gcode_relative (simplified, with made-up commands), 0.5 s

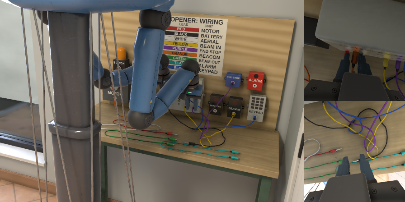R 370 -310 185, 39 0 -92, 0 -100 0, 27. L 595 -114 164, 50 1 -87, 1 -100 0, 24. Base. Camera -986 -597 699, 89 32 -34, 35 -94 3

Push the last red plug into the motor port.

T2 G91 G1 X-37.2 Y-0.8 Z27.9 A0.0 B0.0 C-2.5 S23.7
M100 (base) -0.3 0.0 0.0
